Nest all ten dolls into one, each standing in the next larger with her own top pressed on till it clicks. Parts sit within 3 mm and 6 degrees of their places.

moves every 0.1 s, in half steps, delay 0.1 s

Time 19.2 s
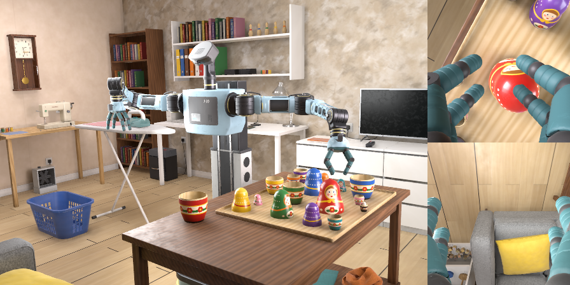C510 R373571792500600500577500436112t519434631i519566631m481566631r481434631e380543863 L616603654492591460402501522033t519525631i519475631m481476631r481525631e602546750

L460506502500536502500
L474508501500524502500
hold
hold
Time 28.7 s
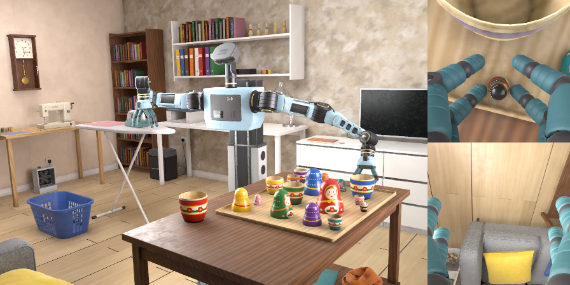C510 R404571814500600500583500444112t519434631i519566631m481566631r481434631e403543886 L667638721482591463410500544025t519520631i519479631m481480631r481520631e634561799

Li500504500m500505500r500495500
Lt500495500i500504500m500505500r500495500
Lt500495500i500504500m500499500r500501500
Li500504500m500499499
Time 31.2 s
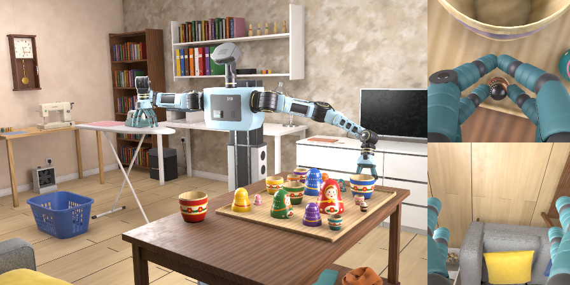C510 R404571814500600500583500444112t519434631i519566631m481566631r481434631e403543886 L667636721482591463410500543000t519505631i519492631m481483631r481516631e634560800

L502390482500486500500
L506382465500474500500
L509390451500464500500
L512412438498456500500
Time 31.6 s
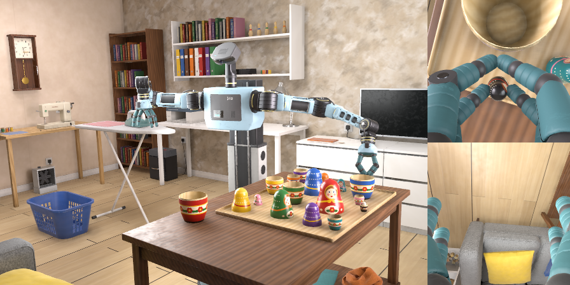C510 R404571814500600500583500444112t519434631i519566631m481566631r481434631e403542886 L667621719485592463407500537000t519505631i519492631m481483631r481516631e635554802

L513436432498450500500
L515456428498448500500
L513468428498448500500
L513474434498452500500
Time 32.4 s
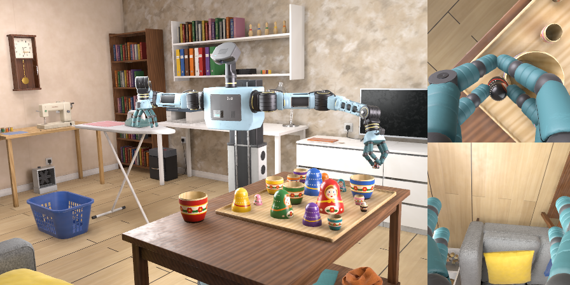C510 R404571814500600500583500444112t519434631i519566631m481566631r481434631e403542886 L672605699504592460401500489000t519505631i519492631m481483631r481516631e635545788

hold
hold
hold
B503499500
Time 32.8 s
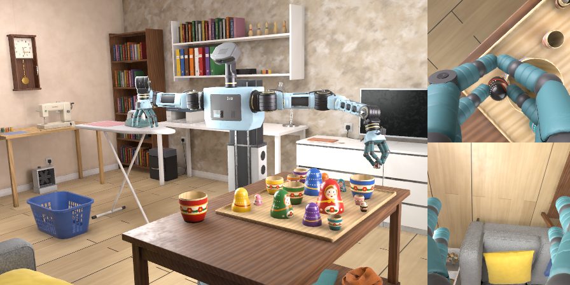C510 R404571814500600500583500444112t519434631i519566631m481566631r481434631e403542886 L672605698506591460401500487000t519505631i519492631m481483631r481516631e635544787

B512498501
B524495503
L494498497 B537492505
B547490506
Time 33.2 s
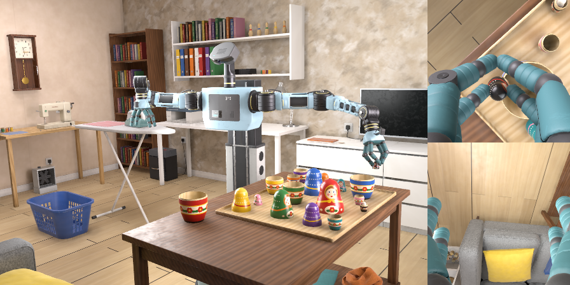C510 R400570810500600500583500445112t519434631i519566631m481566631r481434631e400542882 L669605695506591459401500486000t519505631i519492631m481483631r481516631e631544784

B555489507
B559488508
B560488508
B557489507
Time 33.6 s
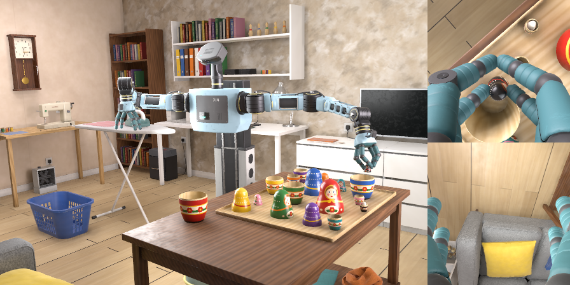C510 R383571790500600500585500447112t519434631i519566631m481566631r481434631e383542864 L655605680507591460401500484000t519505631i519492631m481483631r481516631e617544771

L500498504 B551490506
B543491505
B532493504
B519496503
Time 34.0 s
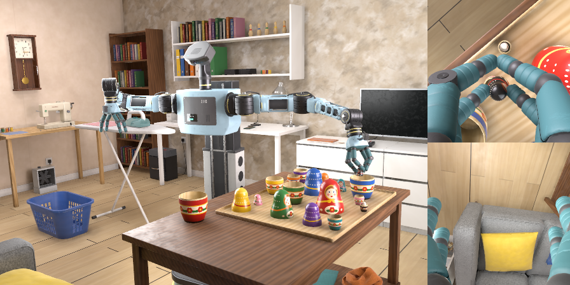C510 R369571772500600500585500448112t519434631i519566631m481566631r481434631e368542846 L643605667508591460402501482000t519505631i519492631m481483631r481516631e603544757

hold
hold
hold
hold
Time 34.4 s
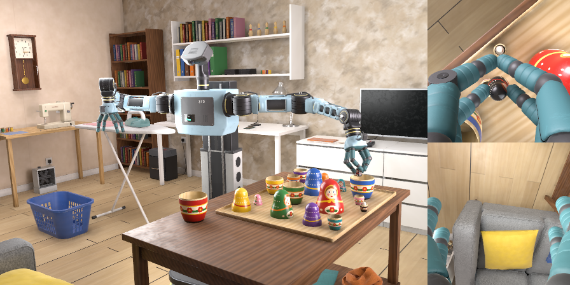C510 R368570771500600500586500448112t519434631i519566631m481566631r481434631e364542842 L642605667508591460402500482000t519505631i519492631m481483631r481516631e600544755

hold
hold
hold
hold
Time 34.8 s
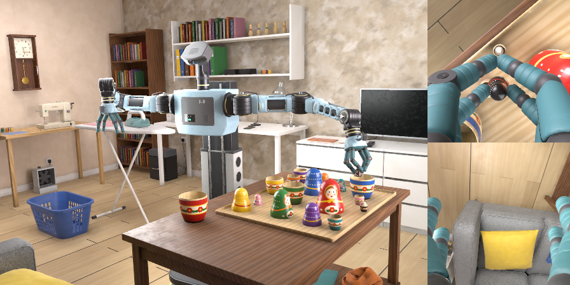C510 R368571770500600500586500448112t519434631i519566631m481566631r481434631e364542842 L641605666508591460402500482000t519505631i519492631m481483631r481516631e600544754

hold
hold
hold
R498508502e500508500 L498506502e500508500
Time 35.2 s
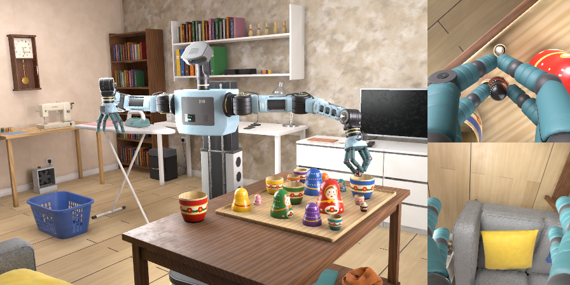C510 R368571770500600500586500448112t519434631i519566631m481566631r481434631e364542842 L641605666508591460402500482000t519505631i519492631m481483631r481516631e600544754

R498522502e500522500 L498520502e500522500
R500542502e500540500 L500540502e500540500
R500558502e500552502 L500556502e500552498
R500566502e500558504 L500566502e500558498
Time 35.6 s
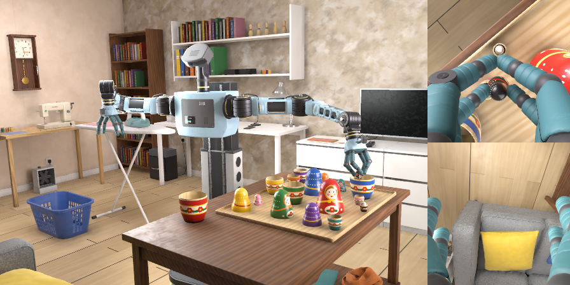C510 R368575770500600500586500448112t519434631i519566631m481566631r481434631e364545842 L641609666508591460402500482000t519505631i519492631m481483631r481516631e600547754

R498562502e500558502 L500562502e500558498
R498560504e500558502 L498558502e500558500
R500550504e500556500 L498548502e500556500
R500536504e500546496 L498534502e500546502
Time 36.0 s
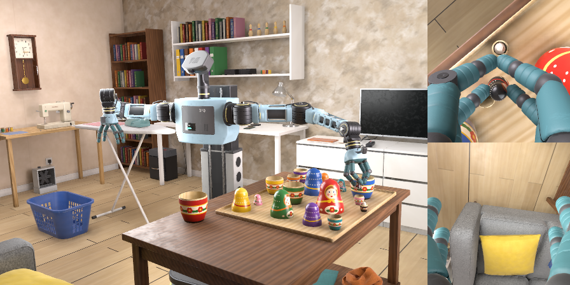C510 R368585770500600500586500448112t519434631i519566631m481566631r481434631e364554842 L641619666508591460402500482000t519505631i519492631m481483631r481516631e600556754

hold
hold
hold
hold
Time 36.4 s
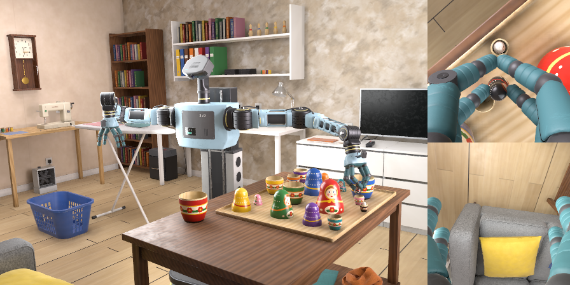C510 R368588770500600500586500448112t519434631i519566631m481566631r481434631e364560842 L641622666508591460402500482000t519505631i519492631m481483631r481516631e600562754

L503502488
L505504473
L507508451500500498500
L507512435
L507518435500500496500
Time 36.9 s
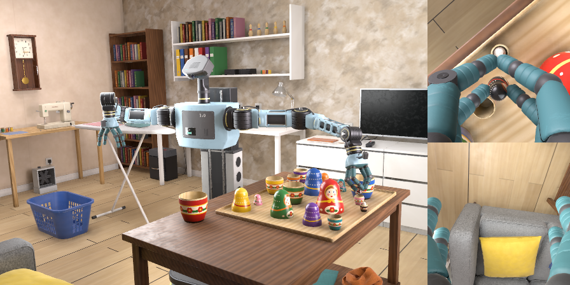C510 R368588770500600500586500448112t519434631i519566631m481566631r481434631e364560842 L642623663507591460402500482000t519505631i519492631m481483631r481516631e599562750

L506524445
L504526465500498496500
L504524481
L504518496
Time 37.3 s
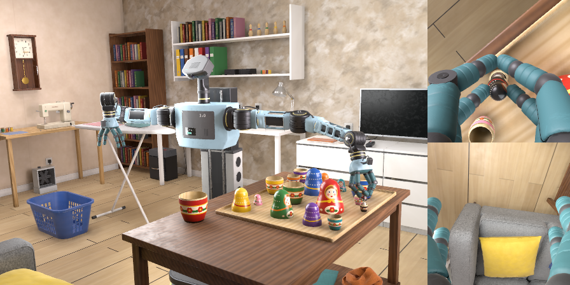C510 R368588770500600500586500448112t519434631i519566631m481566631r481434631e364560842 L643627653508591460402501482000t519505631i519492631m481483631r481516631e595564737

hold
L500502502
hold
hold
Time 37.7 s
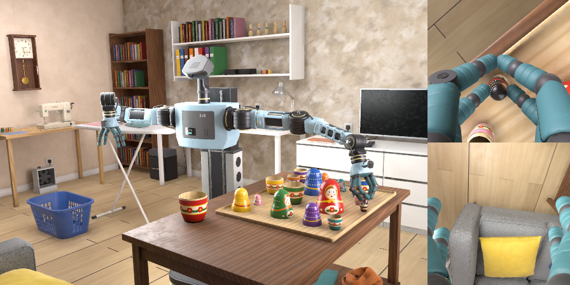C510 R368588770500600500586500448112t519434631i519566631m481566631r481434631e364560842 L643629652509591460402502481000t519505631i519492631m481483631r481516631e594565735

L498500502t500495497i500508496m500509497r500491497
L498504502t500494497i500510496m500510496r500490497
L498506502m500510496
L498506502
L498506502
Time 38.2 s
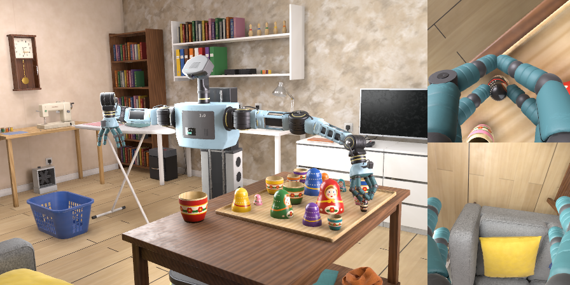C510 R368588770500600500586500448112t519434631i519566631m481566631r481434631e364560842 L643630652510591460402502481000t519504630i519492631m481484631r481516631e594565735

L498506502
L498506502
L500506502r500490496
L500504502
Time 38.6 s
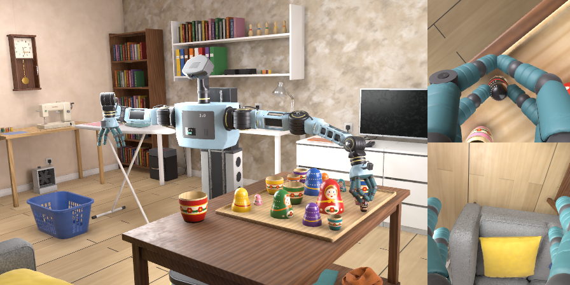C510 R368588770500600500586500448112t519434631i519566631m481566631r481434631e364560842 L643631652510591460402502481000t519504630i519492631m481484631r481516631e594565735

hold
hold
hold
hold
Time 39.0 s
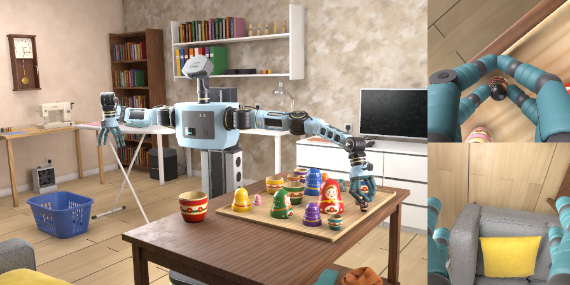C510 R368588770500600500586500448112t519434631i519566631m481566631r481434631e364560842 L643632652510591460402502481000t519504630i519492631m481484631r481515631e593565734

L500502502t500495498i500508496m500509497r500491497
L500504502i500507497m500508498r500493498
Lt500496498i500506497m500506498r500494498
Lt500497499i500505498
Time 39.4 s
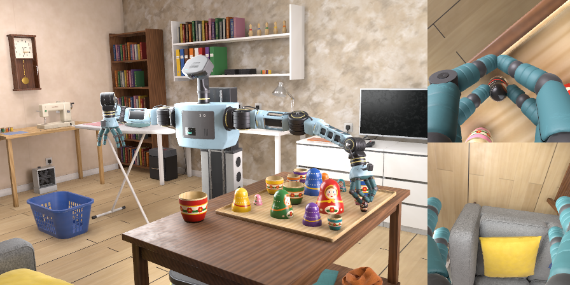C510 R368588770500600500586500448112t519434631i519566631m481566631r481434631e364560842 L643632652510591460402502482000t519504631i519492631m481484631r481515631e593565734

Lm500505499r500495499
Li500505498
Lt500497499
L500502502500500500500r500496499
